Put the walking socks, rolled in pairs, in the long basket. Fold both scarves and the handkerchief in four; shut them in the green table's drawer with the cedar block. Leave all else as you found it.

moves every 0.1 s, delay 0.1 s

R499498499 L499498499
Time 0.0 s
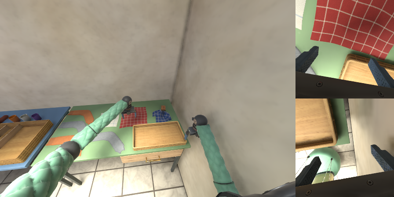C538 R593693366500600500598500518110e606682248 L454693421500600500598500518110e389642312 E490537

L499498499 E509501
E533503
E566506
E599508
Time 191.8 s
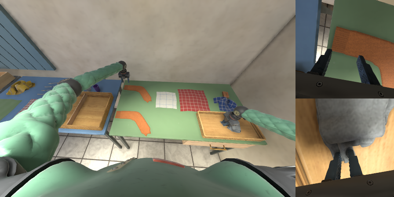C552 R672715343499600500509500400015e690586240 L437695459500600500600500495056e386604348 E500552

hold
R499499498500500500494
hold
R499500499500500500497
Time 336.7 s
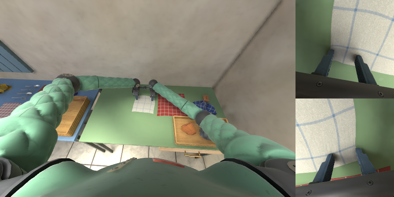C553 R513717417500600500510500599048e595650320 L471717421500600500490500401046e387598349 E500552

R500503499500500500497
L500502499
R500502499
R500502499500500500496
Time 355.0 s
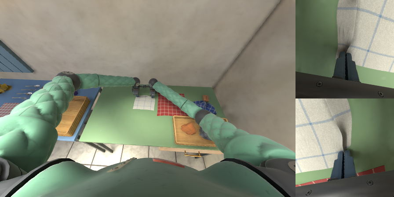C552 R513715420500600500511500599002e594649322 L472715424500600500490500401002e389595352 E500552

R502503501 L500506501
R501496504500500500508 L501503502500500500508
R501492504 L500502503
R501493503500500500508 L500503503500500501508
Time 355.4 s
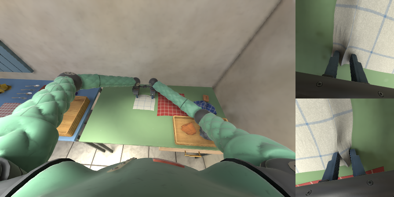C553 R513716421500600499511501599024e593648322 L472717424500600499490499401024e390596351 E500552

R501495503 L500503503e516506504
R501496504500500500508 L501504504500500500509
R501496505 L500504504
R501496504500500500507 L500504503500500500507
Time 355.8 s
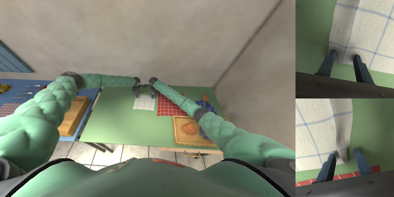C552 R514714423500600499511501599040e592647325 L472717427500600500490500401040e392596352 E500552

R501497504 L500504504
R501498503 L500504503
hold
hold
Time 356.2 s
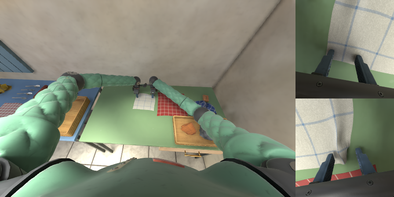C552 R514714425500600499511501599047e592646325 L472717428500600500489500401046e393597353 E500552

R500499499
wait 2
R500495499 L499499499
R500491499 L499494499
R500491498 L500491498
R500493494501500500503 L501489495500500500503
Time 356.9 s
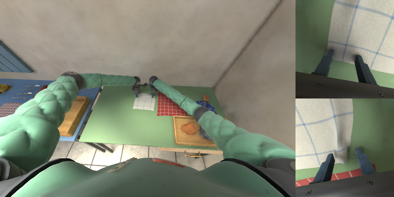C553 R514712424500600499510501599047e592646325 L472716428500600500489500401047e392595352 E500552

R501495485 L500491486
R501497477500500500506 L499494478500500501506e496499498
R501499470 L498497472e494500497
R500500467 L498498470500501500500e492501496
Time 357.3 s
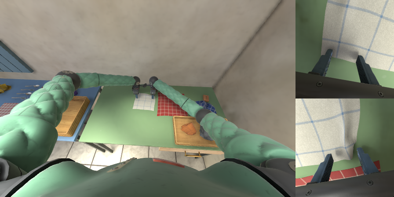C553 R514710417500600500510500599053e597649320 L472714421499600500489500401053e387593350 E500552

R500501471 L498499473
R500502477501500501503 L500499479500500500503
R500505487 L500503488
R501509495 L500506495
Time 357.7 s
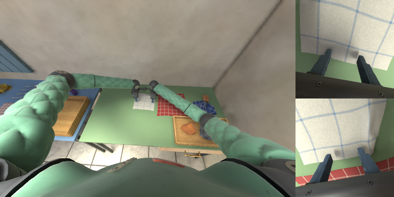C552 R514712407499600501510499599056e602652314 L471714412500600500489500401056e382593349 E500552

R500511499 L500508498
R501510499 L500508499
R501506499
L501501498
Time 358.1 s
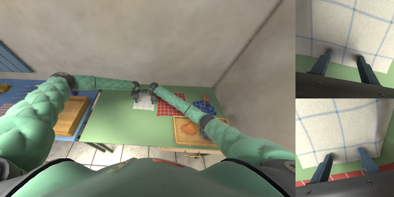C553 R514716406499600500511500599056e601653313 L471717411500600500489500401056e383595348 E500552

R500498499
hold
hold
hold
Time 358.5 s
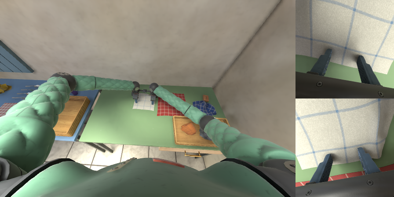C552 R514717406499600500510500599056e601653314 L471717411499600500489500401056e383595349 E500552

R500499499
R500501499
R501502499 L500501498
R501502499
hold
R501502499
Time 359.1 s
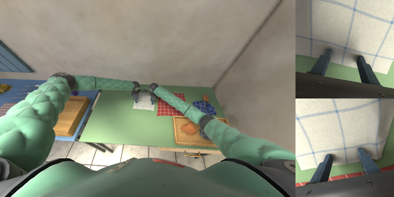C552 R514717407499600500510500599056e601653314 L471717412500600500489500401056e383595349 E500552

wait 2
R501502499500500499492 L500501498500500500493
hold
R501501499 L500501498499500500493
R501501499500500500504
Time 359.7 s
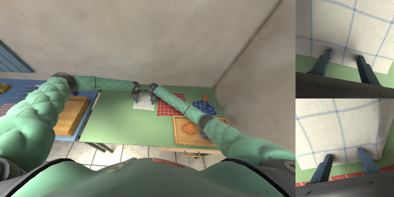C552 R514717407500600500510500599048e600653314 L471717412500600500489500401049e383595349 E500552

hold
hold
R500502498500500500493 L500501498500500500493
hold
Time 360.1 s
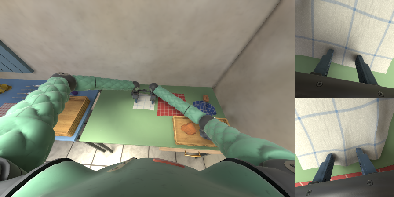C552 R514717407500600500510500599049e600653314 L471717412500600500489500401042e383595349 E500552

R501502498500500501493
R501502499
hold
hold
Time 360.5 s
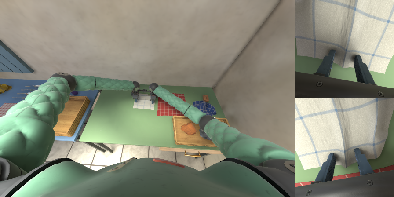C552 R514717407499600500511500599042e600653314 L471717412500600500489500401042e383595349 E500552

L500502498
hold
L500501498
hold
R501501498
hold
hold
R501502499
hold
hold
hold
hold
hold
hold
hold
hold
R501501499
hold
hold
R501502498
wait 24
R501501499500500500493 L500502498500500500492
hold
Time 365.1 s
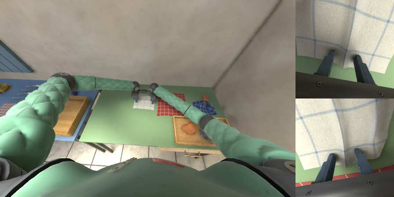C552 R514717407499600500510500599042e601653314 L471717412500600500489500401042e383595349 E500552

R500502499500500500493 L500501498
hold
R501502498500500500492 L501501498500500500493
hold
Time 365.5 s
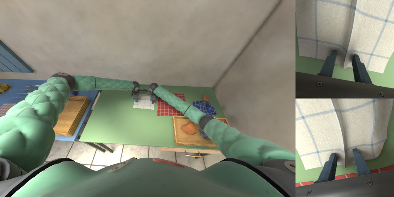C552 R513717407499600500510500599035e600653314 L471717412500600500489500401028e383595349 E500552

hold
hold
hold
hold
R500501499500500500493 L500502498500500500493
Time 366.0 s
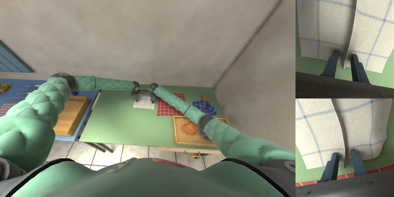C552 R514717407499600500510500599027e601653314 L471717412500600500489500401027e383595349 E500552

hold
R501502499 L500501498
hold
R501502498500500500493 L501501499500500500493
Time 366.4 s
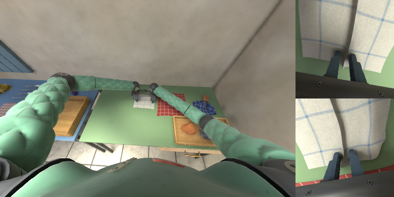C552 R514717407500600500510500599020e600653314 L471717412500600500489500401021e383595349 E500552

hold
hold
hold
R501501499500500500495 L500501498500500500494
hold
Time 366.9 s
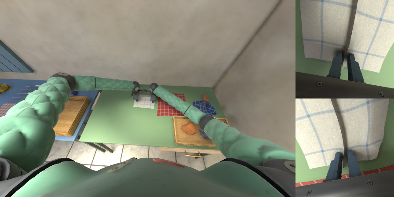C552 R514717407500600500510500599009e600653314 L471717412500600500489500401007e383595349 E500552

R500502499500500500497
hold
L500501499500500500495
hold
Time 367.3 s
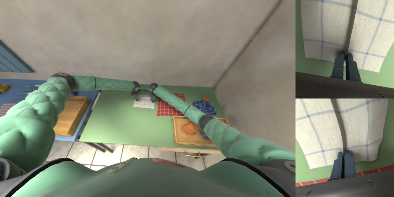C552 R514717407500600500510500599002e600653314 L471717411500600500489500401002e383595349 E500552

R501501498
hold
R500502498
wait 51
R500498498 L500498497
R500495496 L500495496
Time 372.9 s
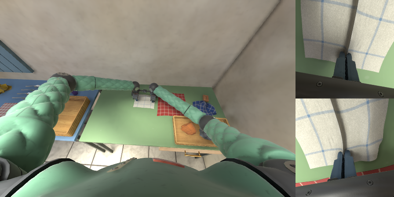C552 R513717407500600500510500599002e600653314 L471717411500600500489500401002e383595349 E500552

R500490495500501500500 L500490495
R500485494 L500484494
R500482493 L500481493
R500481492 L500481493499501500500
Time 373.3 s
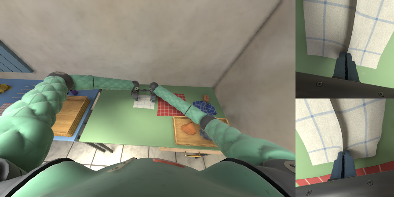C553 R513712404500600500511500599002e603653313 L471712409500600500489500401002e380592347 E500552

R500481492 L500481492
R499481493 L500480492500500500500
R500481493 L500481492e497492501
R500481493 L499481493e499493502
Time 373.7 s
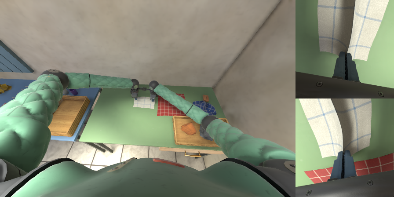C553 R513704401500600500511500599002e605652313 L470704406500600500489500401002e376588347 E500552

R500481493 L500480494e499493502
R500481494 L501480494e498492501
R500482496 L500482495
R501483497 L500483497
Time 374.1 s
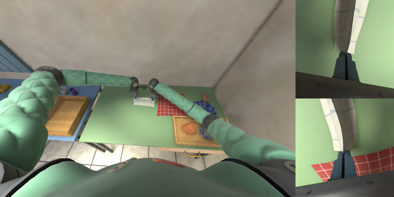C553 R513697399500600500511500599002e606651314 L470697404500600500489500401002e373583347 E500552

R500487497 L500487498
R500491498 L501491498
R501494499 L501494498
R501497499
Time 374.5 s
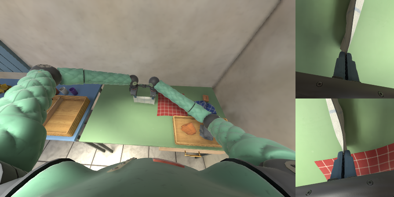C553 R513693399500600500511500599002e607650314 L470693404500600500489500401002e372581347 E500552

hold
L500499499
hold
hold
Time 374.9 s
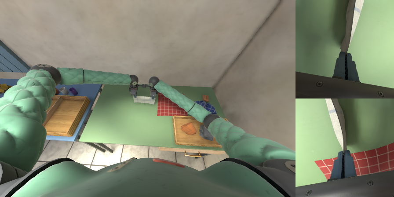C553 R513693399500600500511500599002e607650314 L470693404500600500489500401002e371581346 E500552

hold
hold
hold
hold
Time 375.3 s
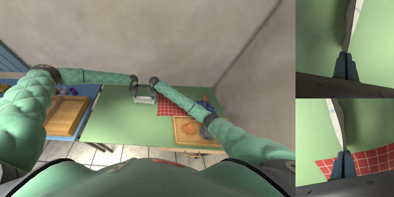C553 R513693399500600500511500599002e607650314 L470693404500600500489500401002e371581347 E500552

hold
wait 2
R500498495 L500498495
R500497491 L500497491
R499497486 L499497487
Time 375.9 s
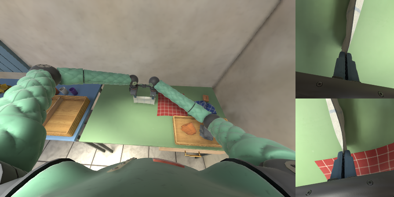C553 R513693398500600500511500599002e607650313 L470693402500600500489500401002e370581346 E500552

R499496483 L499496483
R498497480 L499496479
R498496478 L498497478
R498497477 L498498477e497500498
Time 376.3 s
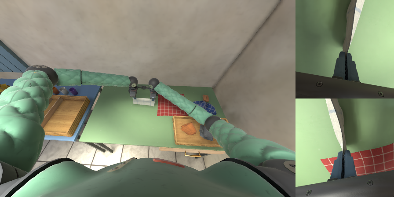C553 R512692391500600500511500599002e609652310 L469692395500600500489500401002e367581344 E500552

R499498478 L499497477
R499499478 L498497478
R499498478 L498499478
R498498478 L498499478
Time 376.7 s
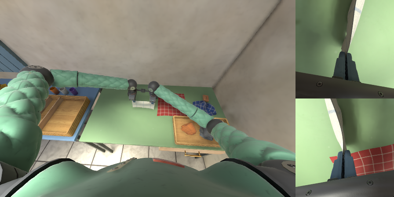C552 R511691382500600500511500599002e612654306 L468691387500600500489500401002e363580342 E500552

R498499477 L498498477
R498499478 L498498478
R498499477 L499499477
R498501476 L499501476e496502497
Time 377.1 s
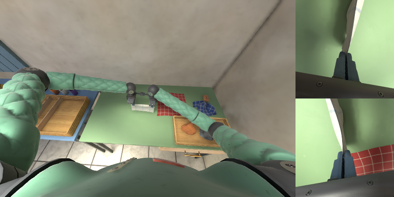C552 R510691374500600500511500599002e613655303 L467691379500600500489500401002e360581339 E500552

R498502474 L498502474e495502496
R498503475 L498503475e496503496
R499505479499500500500 L498505478
R499507486497500500500 L499506486498500500500
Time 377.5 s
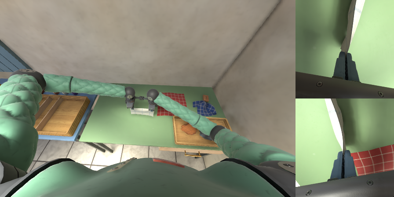C552 R509693363500600500511500599002e615658297 L466693367500600500489500401002e357582337 E500552

R500508495496500501500 L501507495496500500500
R502510506494500501500 L502510506493500501500
R503512513491500501500 L503513514491500501500
R503512517490500501500 L503512517491500501500
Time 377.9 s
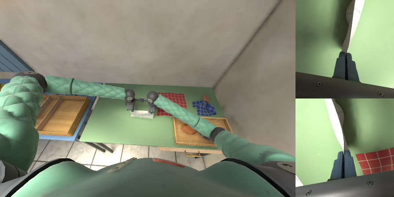C552 R509697363499600493511507599002e613659298 L466697368499600492489492401002e360585339 E500552

R503511517491500501500 L503511516491500501500
R502509515491500501500 L502509514491500501500
R502508513491500501500e491492519 L503507514491500501500
R503508514491500502500e494486525 L503507515491500501500
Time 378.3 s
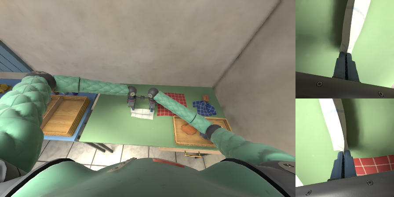C552 R509702369498597478511522597002e609657303 L467702374498598478489478403002e367588342 E500552

R503507516491500502500e492487524 L503508515491500502500
R503508517491500501500e490487525 L502508516491500502500
R503508516491500501500e490485527 L503508516491500501500
R503506516491500501500e487487524 L502507516491500501500
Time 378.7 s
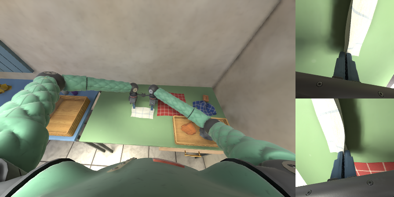C552 R510706376496593465510536593002e607651313 L467706381496594465490465407002e375592346 E500552

R502506516491500501500e482492520 L502507515491500501500
R502507516492500501500e482489522 L502506516492500501500
R503506516492500501500e484484525 L502506516492500501500
R503505516492500501500e480486524 L503506516492500502500
